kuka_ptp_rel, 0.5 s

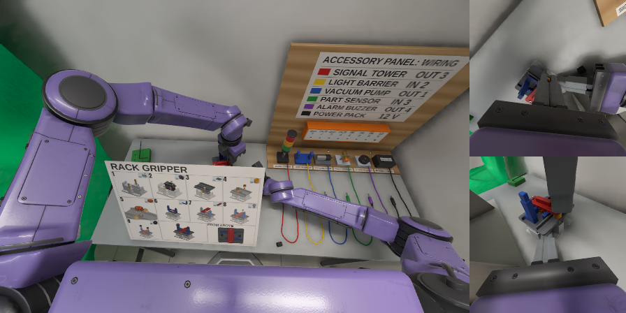R joints 33 44 103 107 -161 -14 -147, 453 15 871, 47 77 -42, 85 -52 0, 0. L joints 107 8 49 86 96 64 -2, 497 23 924, 0 0 -100, -75 -66 0, 6. Torso joints 835. Base. Head 1 58. Camera 119 2 1537, 54 1 -84, 3 -100 0

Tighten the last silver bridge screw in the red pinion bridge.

R: PTP_REL {A1 -0.07, A2 0.00, A3 0.03, A4 -0.02, A5 -0.06, A6 0.04, A7 -0.02}
R: GRIP(0.4)
L: PTP_REL {A1 -0.14, A2 1.20, A3 0.96, A4 2.53, A5 -2.32, A6 0.09, A7 -56.14}
L: GRIP(0.0)
